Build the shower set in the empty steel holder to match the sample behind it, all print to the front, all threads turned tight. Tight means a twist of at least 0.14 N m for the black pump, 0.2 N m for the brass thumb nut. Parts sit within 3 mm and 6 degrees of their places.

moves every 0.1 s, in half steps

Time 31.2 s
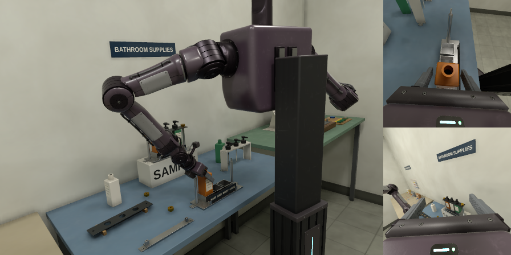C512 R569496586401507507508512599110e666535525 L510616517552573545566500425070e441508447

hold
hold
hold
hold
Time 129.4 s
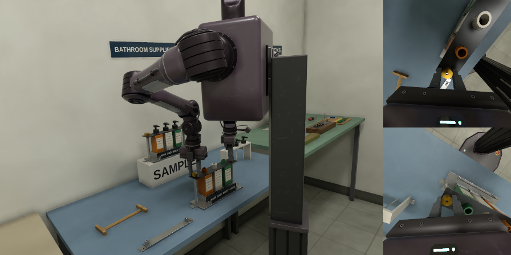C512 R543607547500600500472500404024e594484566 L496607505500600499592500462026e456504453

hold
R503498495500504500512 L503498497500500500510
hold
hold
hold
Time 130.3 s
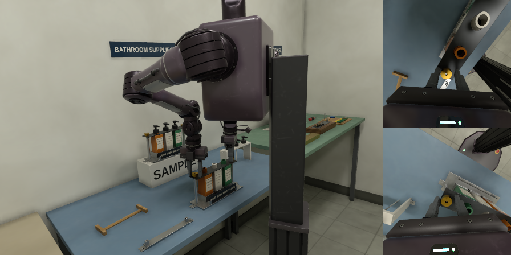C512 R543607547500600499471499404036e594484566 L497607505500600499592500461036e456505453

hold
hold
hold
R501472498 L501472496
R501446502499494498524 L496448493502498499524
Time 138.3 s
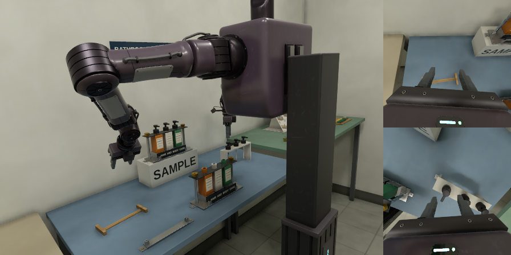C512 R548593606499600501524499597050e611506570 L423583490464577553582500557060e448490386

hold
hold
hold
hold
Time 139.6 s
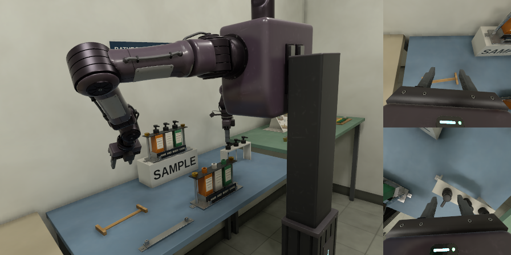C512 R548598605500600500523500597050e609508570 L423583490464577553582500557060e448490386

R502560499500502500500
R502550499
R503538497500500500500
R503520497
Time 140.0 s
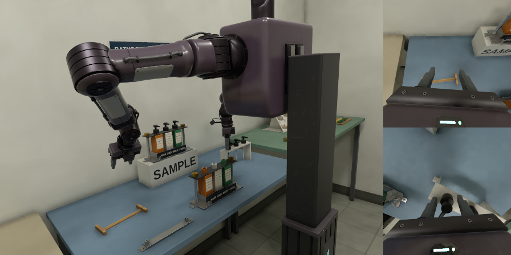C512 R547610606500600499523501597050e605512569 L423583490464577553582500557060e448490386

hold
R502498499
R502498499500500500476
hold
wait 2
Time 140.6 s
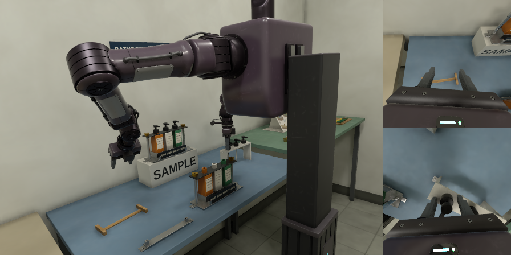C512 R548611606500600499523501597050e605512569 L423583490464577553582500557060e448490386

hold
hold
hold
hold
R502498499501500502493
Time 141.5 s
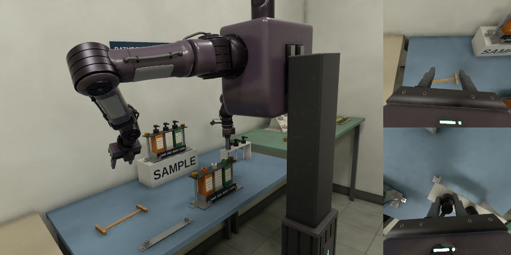C512 R548611606500600499523501597031e605512569 L423583490464577553582500557060e448490386

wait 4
R502496496
hold
R503498497
hold
hold
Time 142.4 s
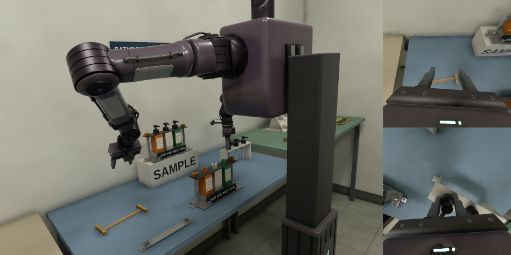C512 R548610605500600499523501597031e606512569 L423583490464577553582500557060e448490386

R502470499
R502440499
R503414497
R503400497e513446512
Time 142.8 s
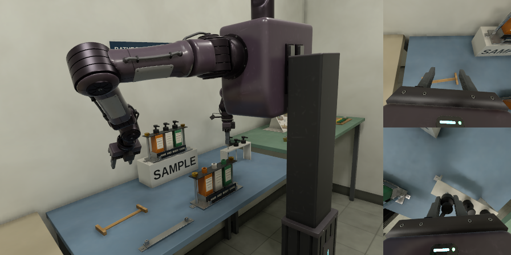C512 R548599605500600500523500597031e609508570 L423583490464577553582500557060e448490386

R500390497e507432515
R498396491e506432510
R484428459501500502500e504446507
R467462423505498503500e501460504
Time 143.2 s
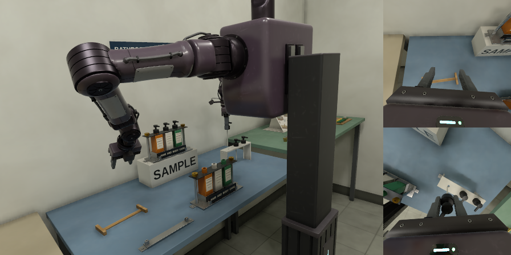C512 R546579602499600500523500597031e612494572 L423583490464577553582500557060e448491386

R457482406508498506500e501472502
R457488403511498509500e498486501
R457492403513498512500e498496501
R454492402514498514500
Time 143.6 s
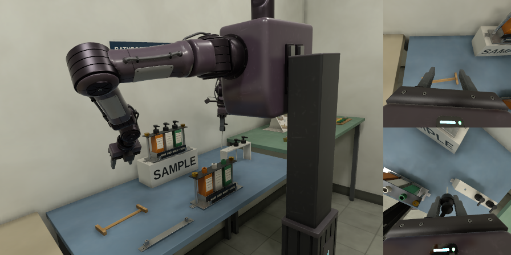C512 R538576584494600508522494597031e613490572 L423583490464577553582500557060e448490386

R454490402510498512500e463496505
R454490402506498508500e444484511
R457492403e421472509
R457494400499498498500e403458503
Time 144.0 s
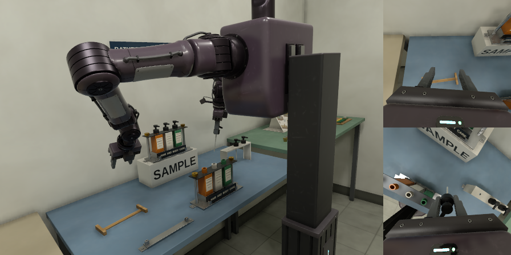C512 R526574560486598515521488597031e602487574 L423583490464577553582500557060e448490386

R459494399492498494500e391450495
R462496399488498489500e389464486
R463498398487498488500e393472478
R463498398487498488500e397484471
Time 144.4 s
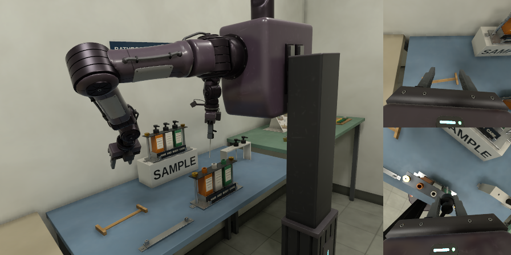C512 R517573537493599508519494598031e578478571 L423583490464577553582500557060e448490386

R464498402488498489500e404486463
R467500408488498492500e413488459
R473498428e438492466
R481498450497500500500
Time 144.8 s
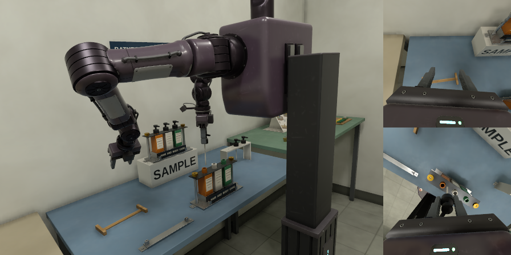C512 R509573518500600500518500598031e559475563 L423583490464577553582500557060e448490386

R494498474
hold
hold
hold
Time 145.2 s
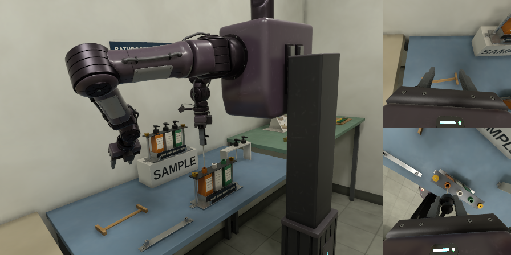C512 R507573515500600500518500598031e557476562 L423583490464577553582500557060e448491386

hold
R502500499
hold
R501500502
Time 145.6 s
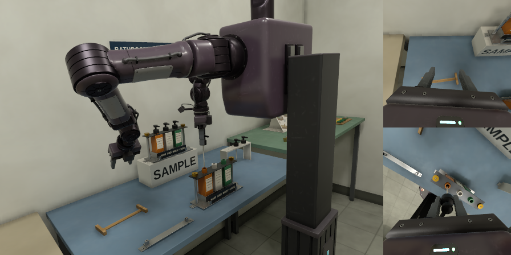C512 R507574515499600500518500598031e557476562 L423583490464577553582500557060e448491386

hold
hold
hold
R504500499
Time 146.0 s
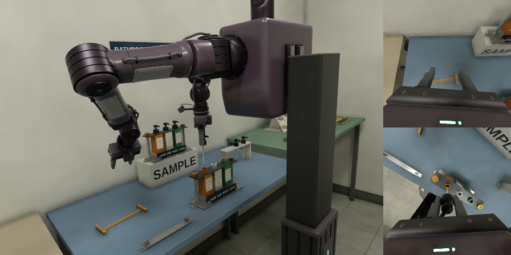C512 R507574515499600500518500598031e557476562 L423583490464577553582500557060e448491386

R504514499
R504538499500498500500
R503562500500496500500
R503576503500496500500
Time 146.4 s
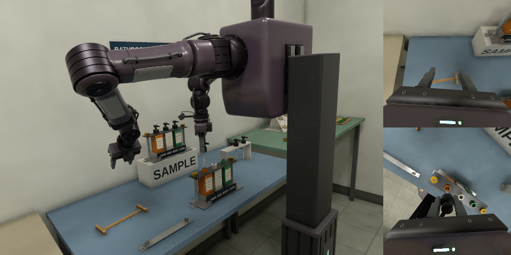C512 R507582515500600500516500599031e555481561 L423583490464577553582500557060e448491386

R504580502500496500500
R503574500
R504558499500498500500
R504538499
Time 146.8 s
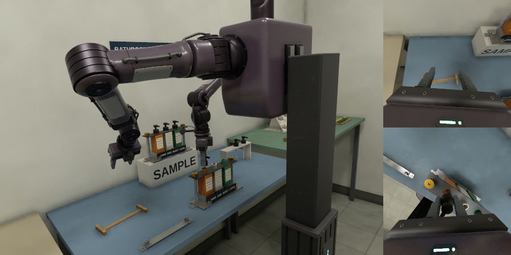C512 R507599515501600500514500599031e553490560 L423583490464577553582500557060e448491386

R503526500
R503520500
R503514500
hold
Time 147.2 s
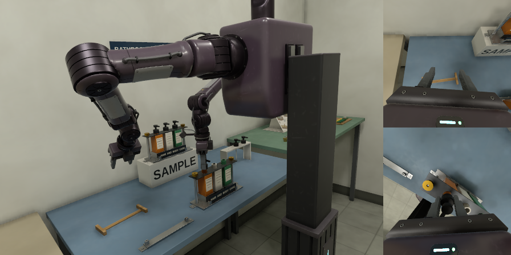C512 R507602515500600500514500599031e552493559 L423582490464577553582500557060e448490386

hold
hold
R504500502
R504494502
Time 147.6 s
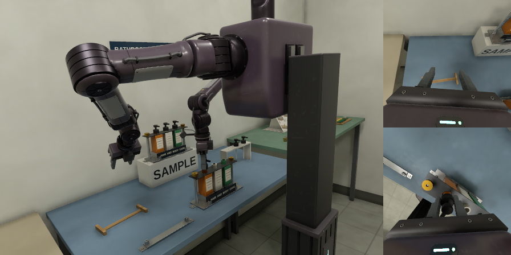C512 R507602515500600500514500599031e552493559 L423583490464577553582500557060e448491386

R501492502
R503496500
R504504499
R504510499
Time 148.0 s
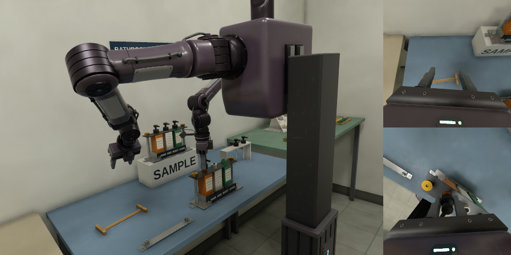C512 R507602515501600500514500599031e552493559 L423583490464577553582500557060e448491386

hold
hold
hold
R502500499
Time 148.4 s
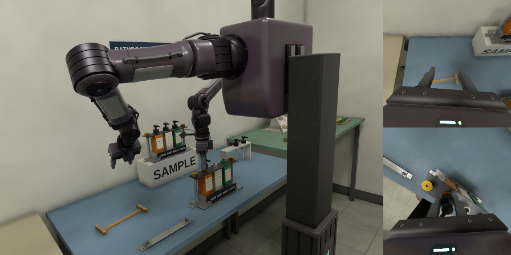C512 R507602515501600499514500599031e552493559 L423583490464577553582500557060e448491386

R502494499
hold
R502498499
R502504499
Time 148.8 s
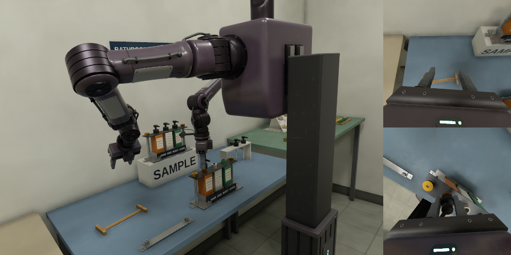C512 R507602515501600500514500599031e552493559 L423583490464577553582500557060e448491386

R502508499
R503508500
hold
hold
R506500500e500496500
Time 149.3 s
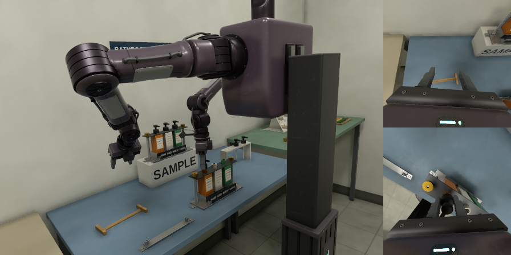C512 R507602515501600500514500599031e552493559 L423583490464577553582500557060e448491386

R507494499e503492503
R507494499e503494503
R507498499
R506504498
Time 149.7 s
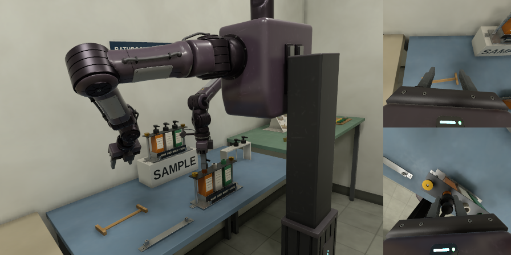C512 R508601515500600500514500599031e552492559 L423583490464577553582500557060e448490386

R504508499
R503506500
hold
hold
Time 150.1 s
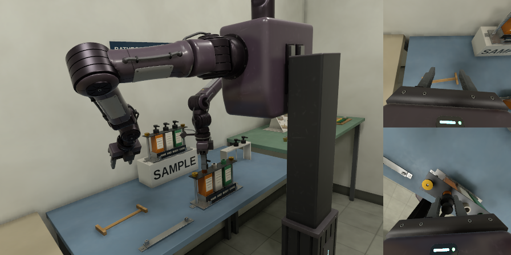C512 R508602515500600500514500599031e552492559 L423583490464577553582500557060e448490386

R502498499
R502494499
R500494497
R500498497
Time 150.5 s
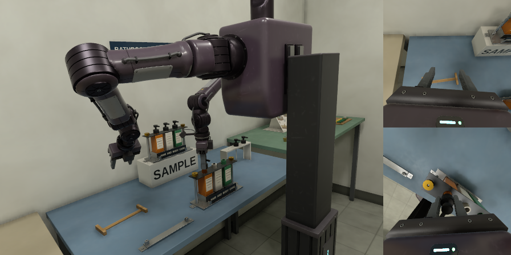C512 R507601515501600500514500599031e552492559 L423583490464577553582500557060e448490386

R502504499
R503508500
R503506500
hold
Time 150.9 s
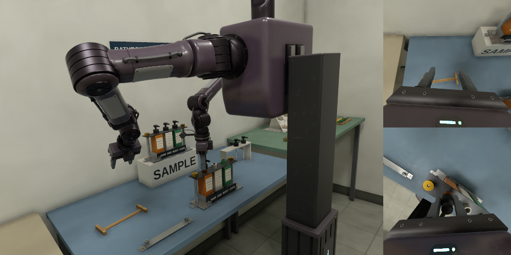C512 R507602515501600500514500599031e551493559 L423583490464577553582500557060e448490386

hold
R503498503
R504494505
R502494506
R503498503
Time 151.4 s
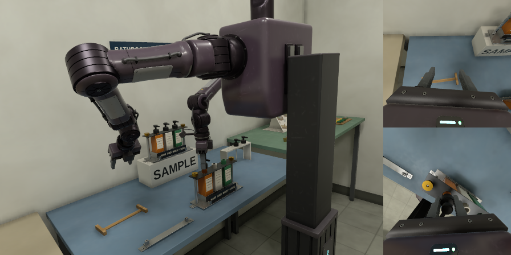C512 R507601516501600500514500599031e552492559 L423583490464577553582500557060e448490386

R504504502
R503508500
R503506500
hold
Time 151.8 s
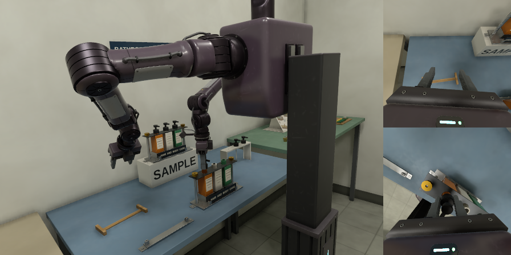C512 R507602516501600500514500599031e552492559 L423582490464577553582500557060e448490386

hold
R503498500
R506492500
hold
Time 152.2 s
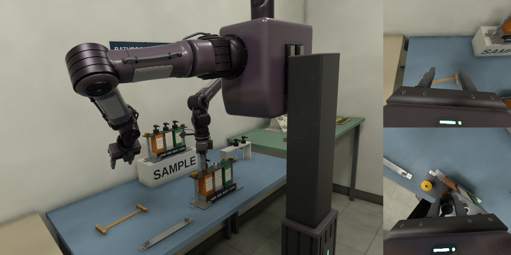C512 R507601516501600500514500599031e552492559 L423583490464577553582500557060e448490386

R507498499
R506506498
R504510499
R503506500
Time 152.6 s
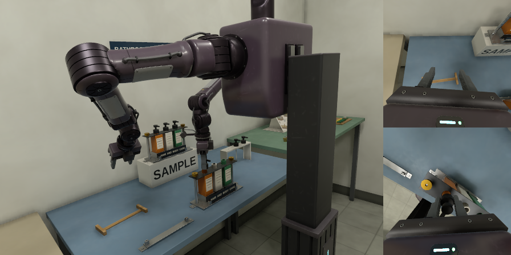C512 R508602516500600500514500599031e552492559 L423582490464577553582500557060e448490386

R503506500
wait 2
R500498500
R498492501
R497492500
